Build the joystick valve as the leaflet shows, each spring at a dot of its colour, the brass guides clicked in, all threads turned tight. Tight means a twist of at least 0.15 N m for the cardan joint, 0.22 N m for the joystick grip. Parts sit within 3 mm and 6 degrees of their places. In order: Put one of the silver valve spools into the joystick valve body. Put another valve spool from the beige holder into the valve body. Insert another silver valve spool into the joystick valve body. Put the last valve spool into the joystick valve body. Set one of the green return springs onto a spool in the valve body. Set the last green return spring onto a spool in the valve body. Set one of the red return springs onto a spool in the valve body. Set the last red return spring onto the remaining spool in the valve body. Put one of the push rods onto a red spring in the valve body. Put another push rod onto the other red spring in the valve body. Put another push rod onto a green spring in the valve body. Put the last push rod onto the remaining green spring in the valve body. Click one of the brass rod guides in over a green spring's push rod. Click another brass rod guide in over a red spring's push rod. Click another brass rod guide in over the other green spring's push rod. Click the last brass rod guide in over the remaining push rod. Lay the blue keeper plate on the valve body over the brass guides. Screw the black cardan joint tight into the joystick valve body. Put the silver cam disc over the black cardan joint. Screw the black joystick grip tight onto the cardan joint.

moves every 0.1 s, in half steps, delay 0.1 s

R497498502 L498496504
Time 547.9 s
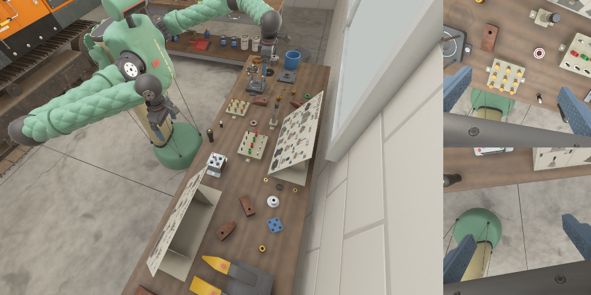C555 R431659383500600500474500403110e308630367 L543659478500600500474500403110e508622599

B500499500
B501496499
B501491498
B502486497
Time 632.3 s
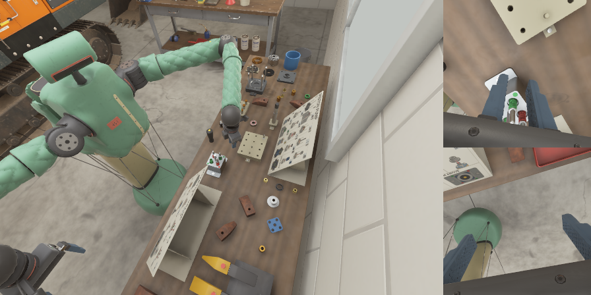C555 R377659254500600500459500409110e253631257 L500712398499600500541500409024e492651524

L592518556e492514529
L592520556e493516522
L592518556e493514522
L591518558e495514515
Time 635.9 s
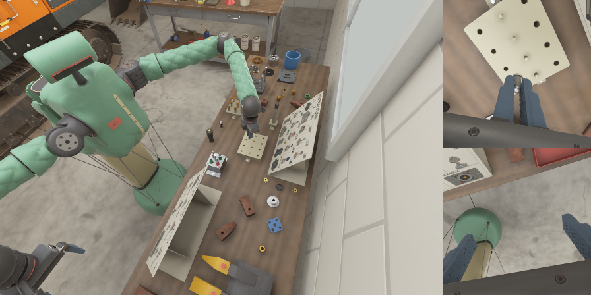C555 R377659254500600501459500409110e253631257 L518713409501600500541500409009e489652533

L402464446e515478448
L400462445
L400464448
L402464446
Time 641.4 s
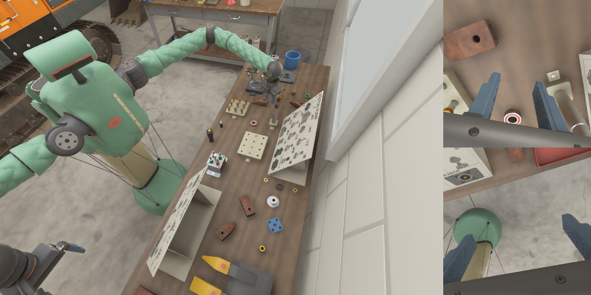C555 R377659254500600500459500409110e253631257 L556721483500600499559500419043e467657573

L571508587
L569514581501496499500
L565522576500496500500e516510479
L544536554500496500500e516512479
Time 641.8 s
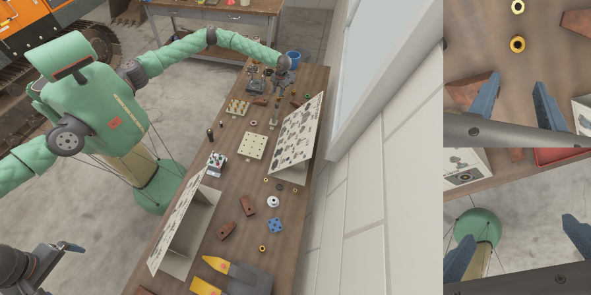C555 R377659254500600500459500409110e253631257 L573725502500600500561500421043e467659572

L523544531e514512482
L507534510
hold
hold
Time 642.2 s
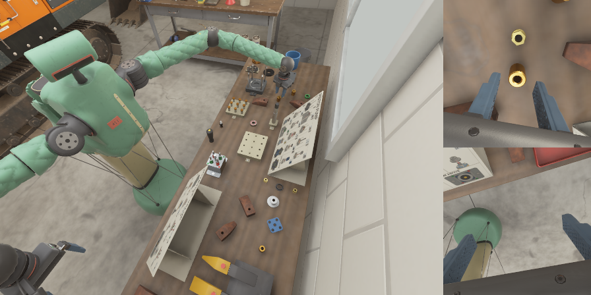C555 R377659254500600500459500409110e253631257 L577732508499600500562500422043e468661571

hold
hold
hold
L499498499
hold
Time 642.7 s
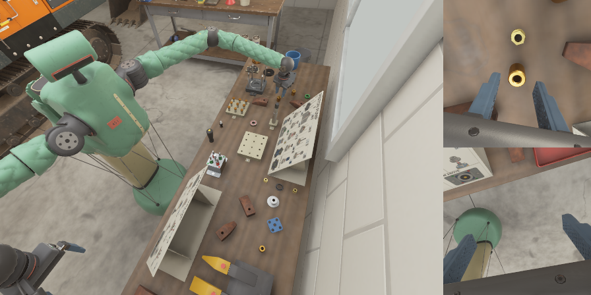C555 R377659254500600500459500409110e253631257 L577732508500600500562500422043e468661571

L497496497
hold
hold
L497502503
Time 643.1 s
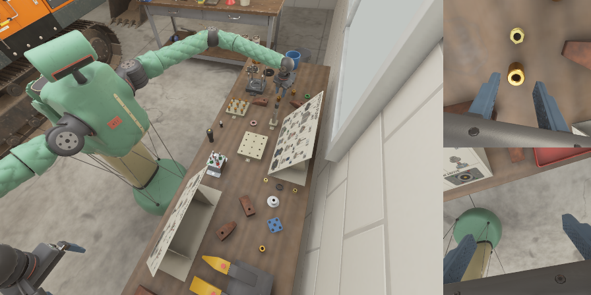C555 R377659254500600500459500409110e253631257 L577732507500600500562500422043e469661570

L494512503
L494530503
L497542500
L499540501
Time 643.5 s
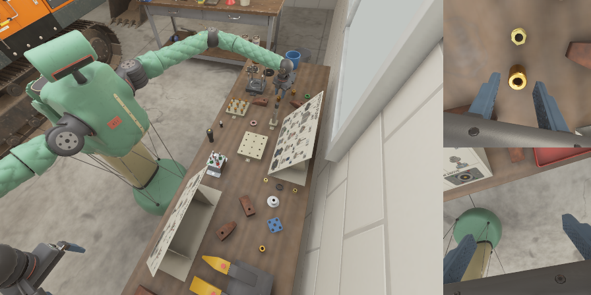C555 R377659254500600500459500409110e253631257 L577737507500600500562500422043e468662571

L499524501
L497508500
hold
L497496500
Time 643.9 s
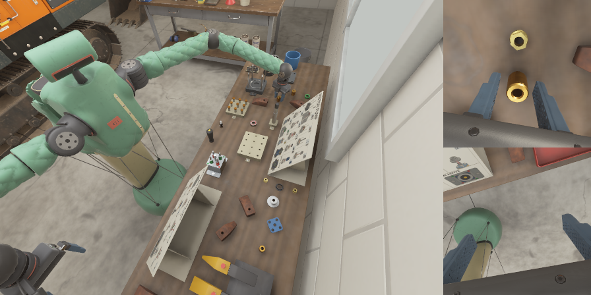C555 R377659254500600500459500409110e253631257 L577742507500600500562500422043e469664570

L499496501500500500460
L499496501500500500460
L499498501500500500460
L497498500500500500476
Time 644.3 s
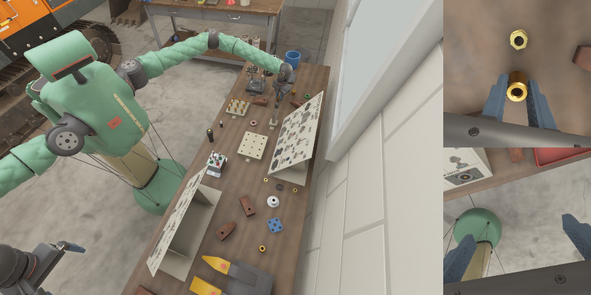C555 R377659254500600500459500409110e253631257 L577741507500600500562500422024e469664570

L497494500
L497480500
L499460501
L494436497e503480497
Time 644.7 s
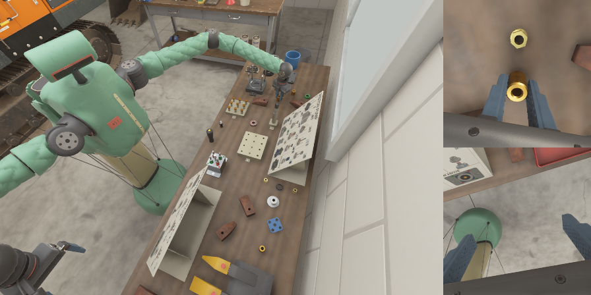C555 R377659254500600500459500409110e253631257 L577740507500600500562500422024e469664570

L488420487e502472496
L470414465
L453424443500504500500
L437448425500506500500
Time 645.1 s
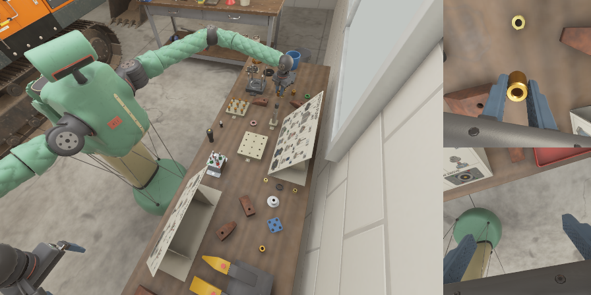C555 R377659254500600500459500409110e253631257 L573725503500600500562500422024e468659572

L429468413500506500500
L426482410500506500500e509494489
L426484410e515488481
L427484412499504501500
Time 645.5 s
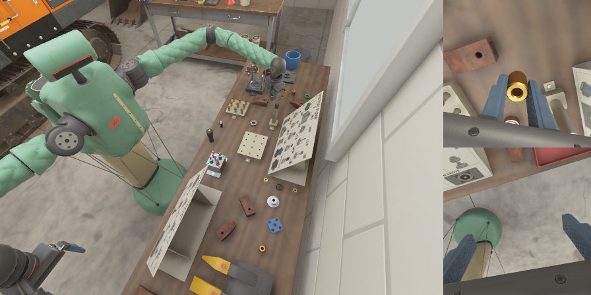C555 R377659254500600500459500409110e253631257 L559719485501600500559500419024e467657572

L426486410499506501500
L426482410499506501500
L426484410500506500500e526492466
Re507496496 L427486412500506500500e529490463
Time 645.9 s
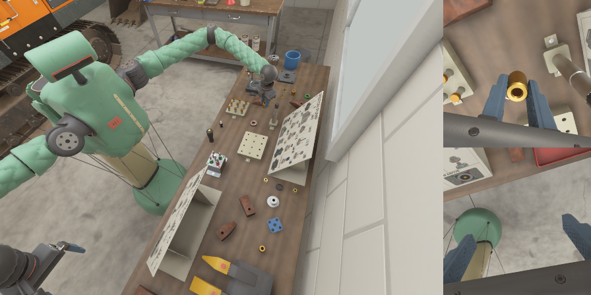C555 R377659254500600500459500409110e253631257 L545716467500600500556500417024e469656570

L427484412500506500500e529490460
L426484410499506501500
L426486413499506501500
L427484412499506501500
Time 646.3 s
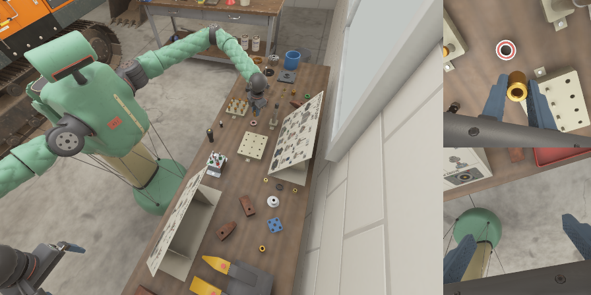C555 R377659254500600500459500409110e253631258 L530714448500600500552500415024e474654563

L426484410500506500500e537488439
L426484410500506500500e538486432
L427484415500506500500e537488431
L427486415499504501500e535494432
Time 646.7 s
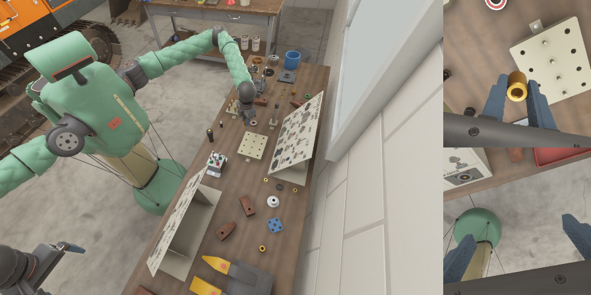C555 R377659254500600500459500409110e253631258 L515711430500600500549500413024e480651553

L426486413499504501500e536492427
L427484412499506501500e536492418
L429484413500506500500e535490414
L427484412500506500500e534492409
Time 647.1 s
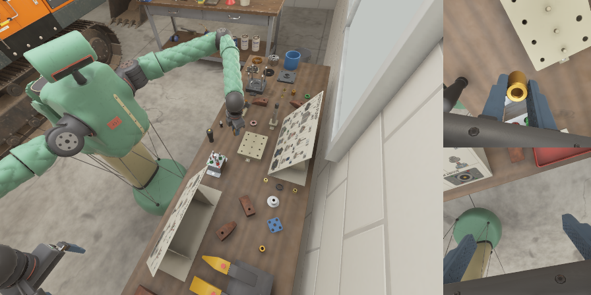C555 R377659254500600500459500409110e253631258 L500708411500600500545500411024e487649539

L426484413500506500500e531490407
L429484416497506500500e527492408
L434488422497504500500e522492412
L449504441499504501500
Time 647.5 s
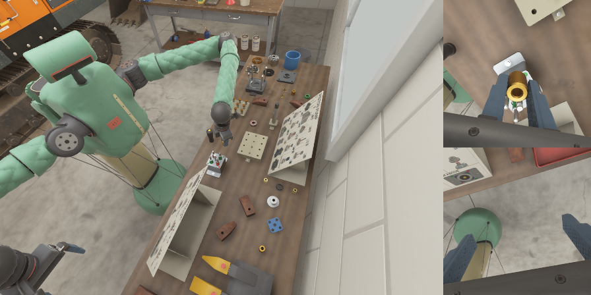C555 R377659254500600500459500409110e253630258 L486706393500600500542500409024e492646522

L469518466
L486514488
hold
hold
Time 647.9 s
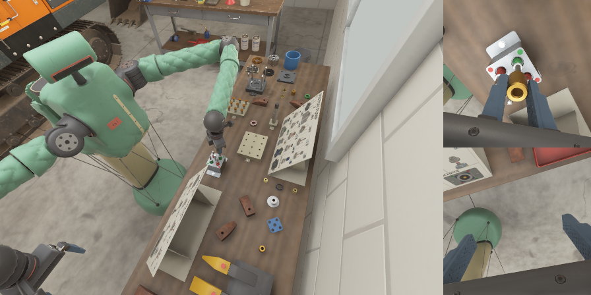C555 R377659254500600500459500409110e253630258 L480709386500600500540500409024e495647512

hold
hold
hold
L500498503
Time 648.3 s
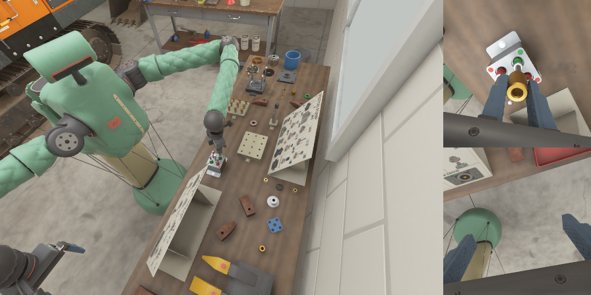C555 R377659254500600500459500409110e253630258 L480709386500600500540500409024e495647512

hold
L500498506
hold
hold
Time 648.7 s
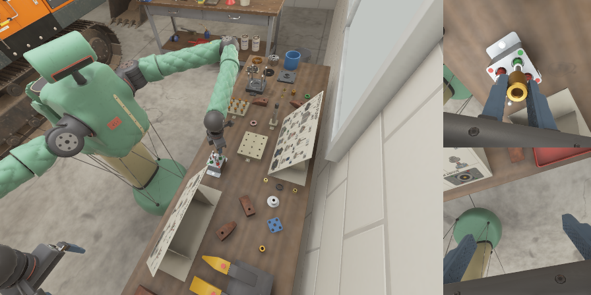C555 R377659254500600500459500409110e253630258 L480709386500600500541500409024e495647512

hold
L499514501
L499532501
L499544501
L499544501
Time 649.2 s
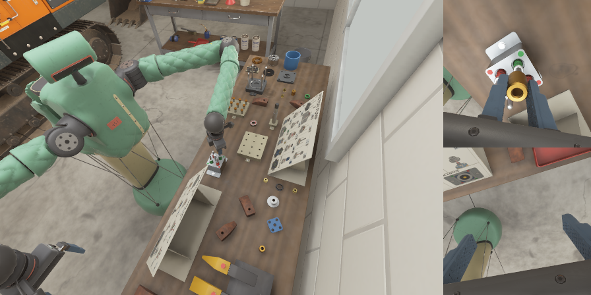C555 R377659254500600500459500409110e253631258 L480712386500600500541500409024e495649512

L500544503
L500538503e503518489
L498530504
L497522503
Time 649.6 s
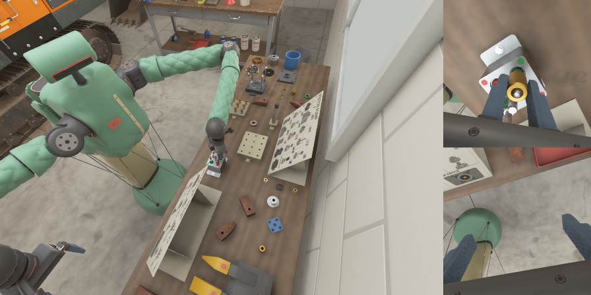C555 R377659254500600500459500409110e253630258 L480721386499600500541500409024e496654511

L497520503
L500518503
L500520503
L500526503
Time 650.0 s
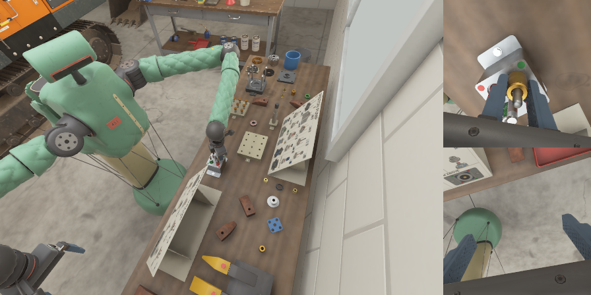C555 R377659254500600500459500409110e253630258 L480725386500600500540500409024e496655511

L500528503
L500524503500500500500
hold
hold
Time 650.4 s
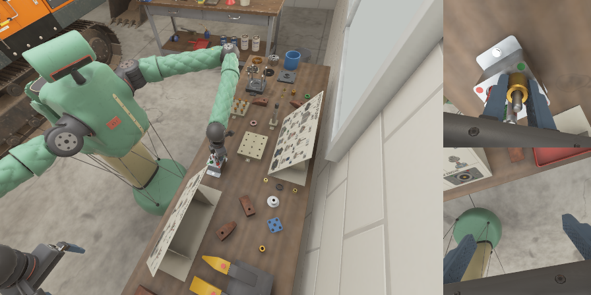C555 R377659254500600500459500409110e254630257 L480726386500600500541500409023e496656511

L500506506
L500498506
L498496504
hold
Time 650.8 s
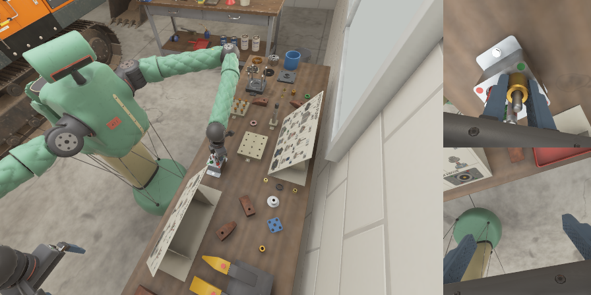C555 R377659254500600501459500409110e254630257 L480726386500600500540500409023e496656511

hold
hold
L498494504
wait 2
L498496504
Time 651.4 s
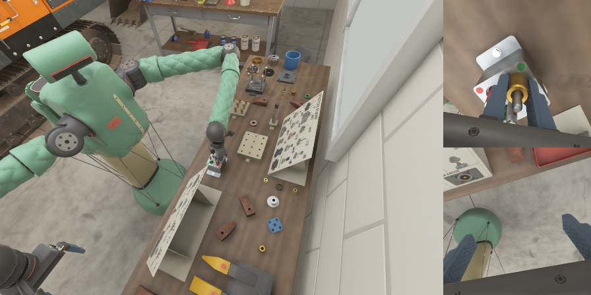C555 R377659254500600500459500409110e253630258 L480726386500600500540500409023e496656511

hold
hold
hold
L498498504500500500513
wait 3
L499490501
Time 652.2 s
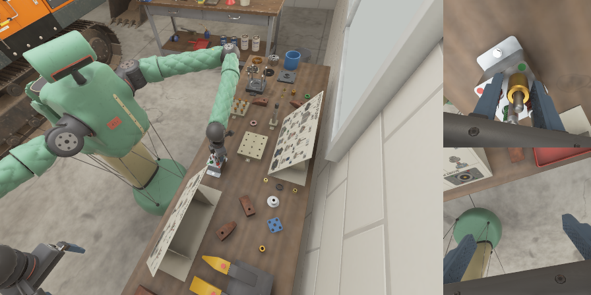C555 R377659254500600500459500409110e253630258 L480727386500600500540500409036e496656511

L500478500
L500464503
L500454503
L501446501500502500500
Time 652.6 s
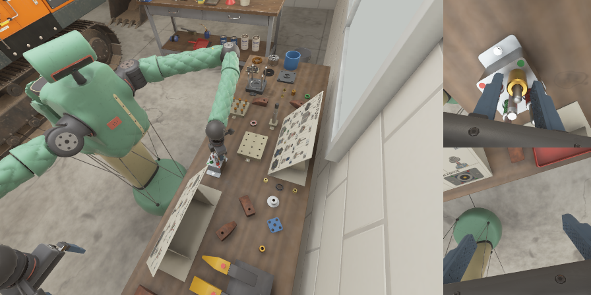C555 R377659254500600500459500409110e253630258 L480723386500600500540500409036e496655511

L509436492500506500500
L522436477500512497500e503468465
L544458454502524496500e507474442
L558486436503534494507
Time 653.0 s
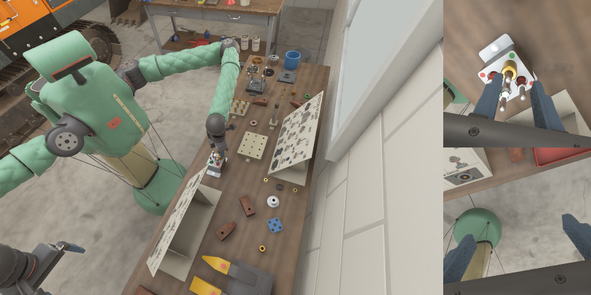C555 R377659254500600500459500409110e253630258 L483710383501600500535500406036e496649509

L568504427502538493500
L570510425499538493500
L570512425499538493500e506514418
L565512426499538493500e504510415
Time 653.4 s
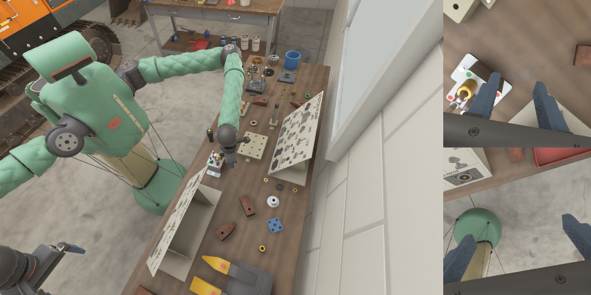C555 R377659253500600501459500409110e253630258 L496711369505600500512500401043e497649495

L563512423499540493500e501510412
L560514421499540493500e498514412
L555512417498538491500
L548512416498538491500
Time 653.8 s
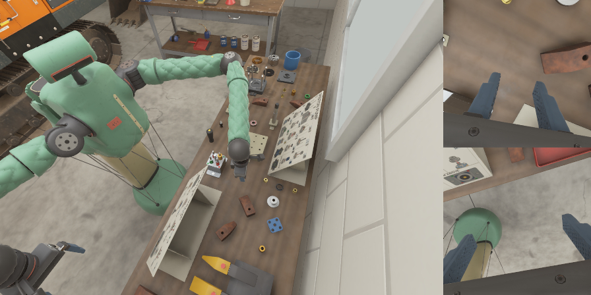C555 R377659254500600500459500409110e253630258 L510714351509600498481500402043e497650480

L542512413496540493500
L538514408496540493500
L532514408496540493500e483520402
L525514406496538493500e479520400
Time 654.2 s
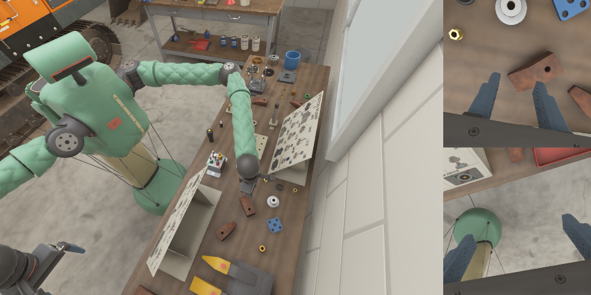C555 R377659254500600500459500409110e253630258 L519717332512599494455500411043e496653464

L520510403493538493500e476524397
L513514399493540493500e471530394
L509512397493540493500e465530391
L505514395495540494500e458534384
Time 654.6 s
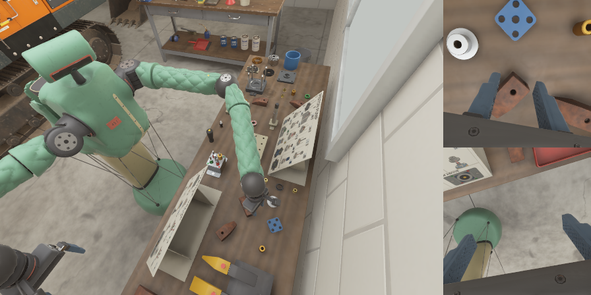C555 R377659254500600500459500409110e253629258 L523720312513598487432500426043e492656446

L505512395493538495500e453530383
L503514397493538495500
L503518400493538495500
L501528412493534495500
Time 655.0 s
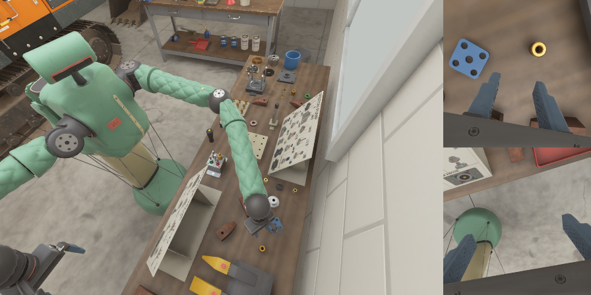C555 R377659254500600500459500409110e253630258 L525724290511597480415499447043e484660426

L500542443494522497500
L498544474497510497500
L500528494
hold
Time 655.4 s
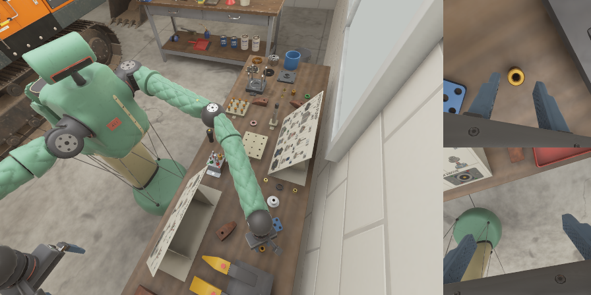C555 R377659254500600500459500409110e253630258 L525732279510597477409500460043e476668412

hold
hold
hold
L497498503
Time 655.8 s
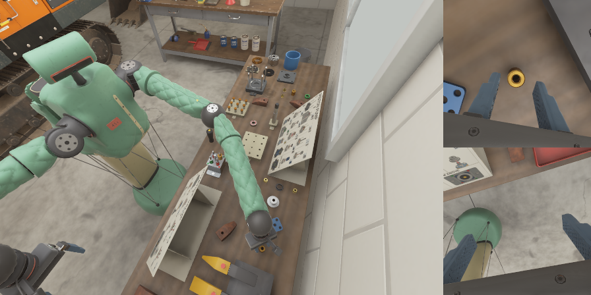C555 R377659254500600500459500409110e253630258 L525732279510597476409500460043e475669411

hold
hold
hold
L501500501
L503510497
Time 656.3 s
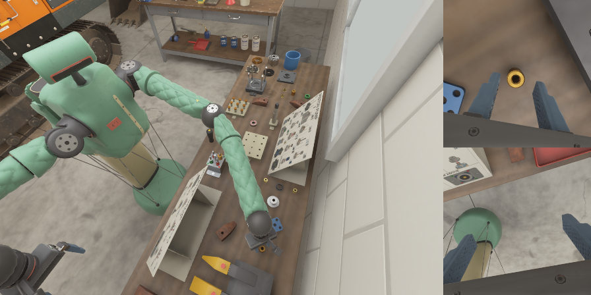C555 R377659254500600500459500409110e253630258 L525732279510597476409500459043e475669411

L503528497
L500542500
L500536506e476526471
L498522504e476516471
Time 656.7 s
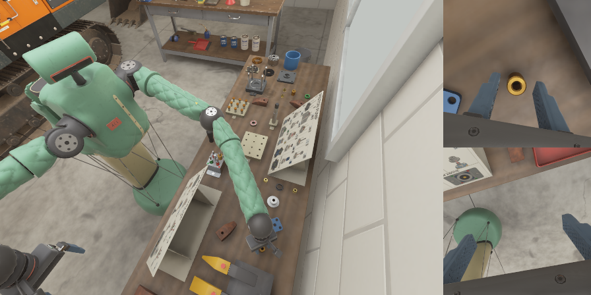C555 R377659254500600500459500409110e253630258 L526737278510597477409500460043e473672409

L498504504
L496500504
hold
L498496504500502500460
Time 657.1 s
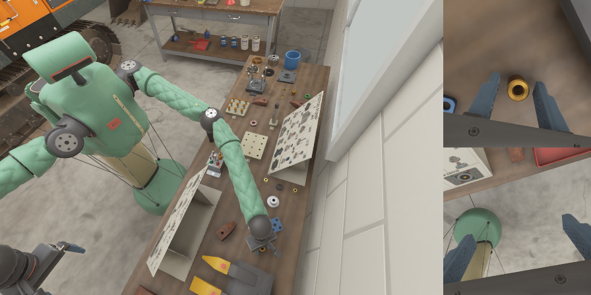C555 R377659254500600500459500409110e253630258 L526741278510597476409500459043e473673409

L498496504500502500460
L498496504500500500460
L498496504499500499460
L498496504499500499476
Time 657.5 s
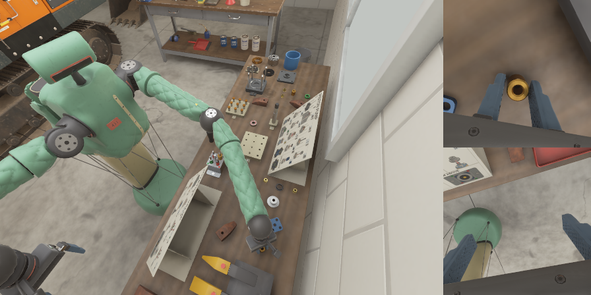C555 R377659254500600500459500409110e253630258 L526741278510597476408500460031e473673409

hold
L497494503
L497478503
L498460504
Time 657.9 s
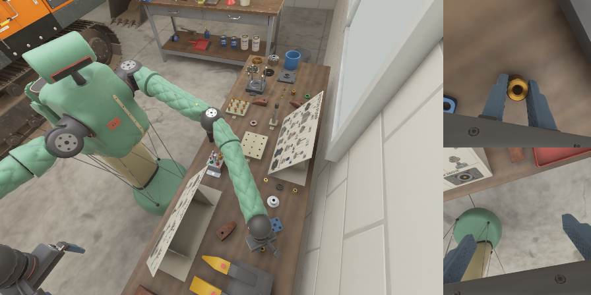C555 R377659254500600500459500409110e253630258 L526741278511597476408500460024e474673409

L499436514
L496426528
L492426559e535466550
L485446587e549472580
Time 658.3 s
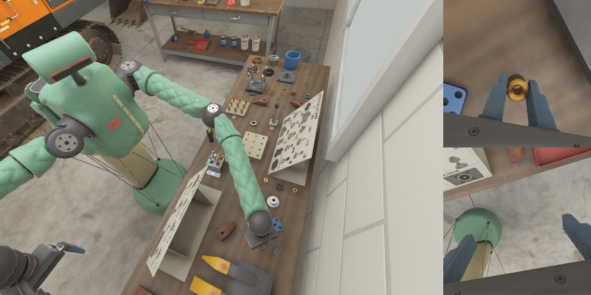C555 R377659254500600501459500409110e253630258 L526731280511596476408501460024e477668414

L485458608e554480600
L484470613500500503500e547490601
L484472613e539492602
L482476614e535496601
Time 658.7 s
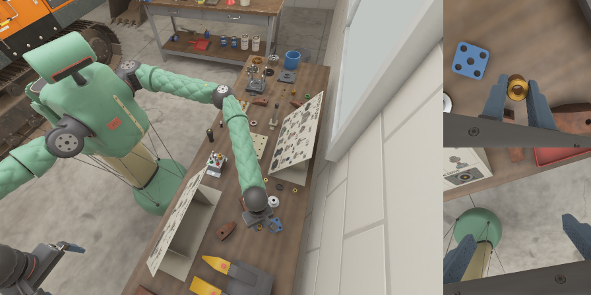C555 R377659254500600500459500409110e253630258 L523722299511596476408500460024e489661437

L480476611e527492600
L477476611e523492596
L468476610e517488596
Re512506492 L464472609
